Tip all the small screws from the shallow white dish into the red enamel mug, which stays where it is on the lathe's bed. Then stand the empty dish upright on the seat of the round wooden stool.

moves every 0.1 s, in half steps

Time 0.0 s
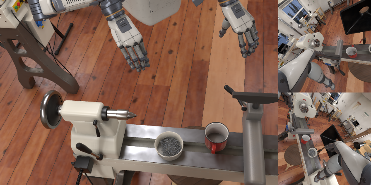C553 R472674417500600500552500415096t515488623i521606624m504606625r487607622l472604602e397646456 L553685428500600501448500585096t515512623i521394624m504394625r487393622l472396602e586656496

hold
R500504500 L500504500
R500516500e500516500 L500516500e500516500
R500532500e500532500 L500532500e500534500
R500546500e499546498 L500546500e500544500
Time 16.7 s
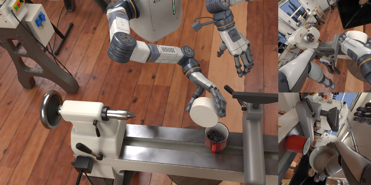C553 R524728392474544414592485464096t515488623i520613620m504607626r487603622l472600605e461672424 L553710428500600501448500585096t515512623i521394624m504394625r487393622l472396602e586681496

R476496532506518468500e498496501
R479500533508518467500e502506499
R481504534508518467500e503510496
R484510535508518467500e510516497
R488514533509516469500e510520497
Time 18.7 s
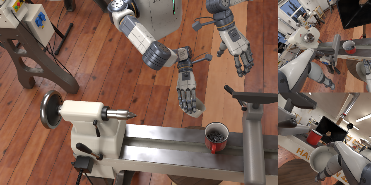C553 R519765424507584446487447416096t514488623i521613620m504606626r488603622l472600605e488693432 L553710428500600501448500585096t515512623i521394624m504394625r487393622l472396602e586681496

R505562513508520471500t499534504i499481506r500494502e498562510
R505562511507520470500
R505568509507522470500
R504568504508522471500t500534504r500495501
R504572503508520471500
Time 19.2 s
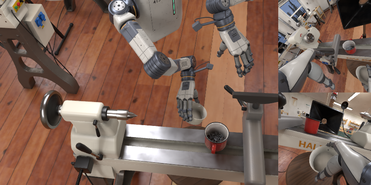C553 R521784426520583449456461419096t514489623i521613620m504606626r487603623l472600605e487711436 L553710428500600501448500585096t515512623i521394624m504394625r487393622l472396602e586681496

R502574499507520470500
R499574494508522471500
R497578486506522472500
R496582479506522472500
R494578474507522474500
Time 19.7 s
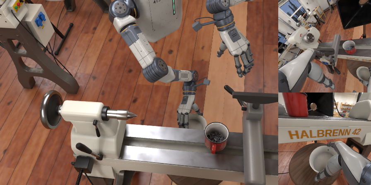C553 R521806423532579448432481430096t514489623i521613620m504606626r487603623l472600605e484725443 L553710428500600501448500585096t515512623i521394624m504394625r487393622l472396602e586681496

R494572470505520475500
R491558469502514481500t501534504i498481506m501476500
R492544471503510487500
R493534477503506492500
R495526487500504496500
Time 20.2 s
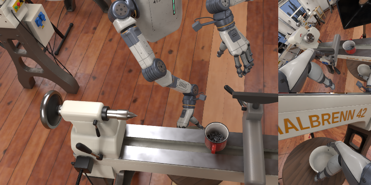C553 R519820415537576446422493438096t516489623i520614620m503606626r487603623l472600605e482734450 L553710428500600501448500585096t515512623i521394624m504394625r487393622l472396602e586681496

R497522495
R499516498
R498510501e494510510
hold
Rt497534504m502476501
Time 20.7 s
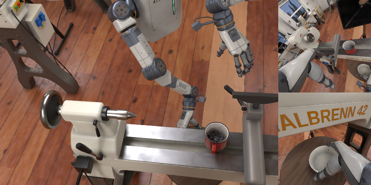C553 R519822415536575445422492438096t517489623i521614620m504606626r487603623l472600605e482737454 L553710428500600501448500585096t515512623i521394624m504394625r487393622l472396602e586681496

hold
R500508500t497525504i499486505m501484501r501497501
R497508499t499509502i499495502m500494501r500499500
R496506497t500499500i500501499m500501499r500501500l500501499
R496504497t500498499i500503498m500503498r500503499l500503498
Rt500497499i500505497m500505497r500505498l500506497
R496500497t499490494i500515488m500513491r500517490l499516488
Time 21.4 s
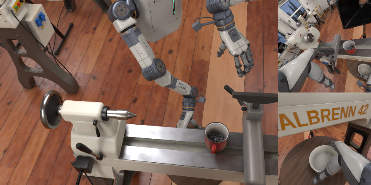C553 R519822414536575445422493438096t518483621i521618617m504611623r487607621l472605602e482737453 L553710428500600501448500585096t515512623i521394624m504394625r487393622l472396602e586681496

Rt501479484i500516485m500521484r500520486l498519485
R496498497t496480484i500510490m500514489
R497500499502500499500t496491492i500499500m500507495r500508494
Rt497501500r500503498l499503496
R499498503i500496504
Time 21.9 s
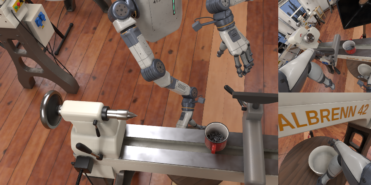C553 R518822414537576446422493438096t514465608i521627609m504627611r487626608l471621589e481736452 L553710428500600501448500585096t515512623i521394624m504394625r487393622l472396602e586681496

R494486510t501502502i500498502
R486474521
R477464534
R472458547
R471458557
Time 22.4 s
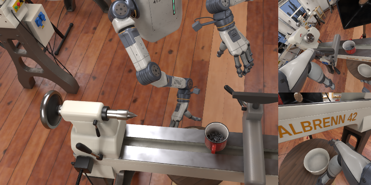C553 R513813423537576446422493438096t515467610i521626611m504627612r487627608l471620590e476732445 L553710428500600501448500585096t515512623i521394624m504394625r487393622l472396602e586681496

R469462563
R472470559
R478478549
R489488528
hold
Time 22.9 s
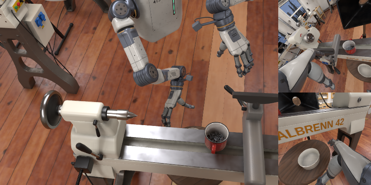C553 R507806435537576446422493438096t515467610i521626611m504627612r487627608l471620590e474732443 L553710428500600501448500585096t515512623i521394624m504394625r487393622l472396602e586681496

hold
hold
hold
hold
hold
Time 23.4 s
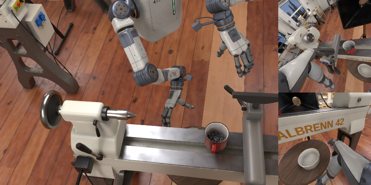C553 R507807435537576446422493438096t515467610i521626611m504627612r487627608l471620590e474732443 L553710428500600501448500585096t515512623i521394624m504394625r487393622l472396602e586681496

hold
hold
hold
hold
hold
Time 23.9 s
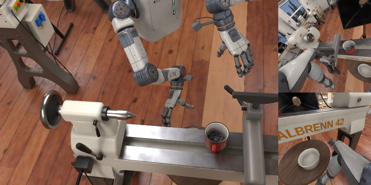C553 R507807435537576446422493438096t515467610i521626611m504627612r487627608l471620590e474732443 L553710428500600501448500585096t515512623i521394624m504394625r487393622l472396602e586681496

done
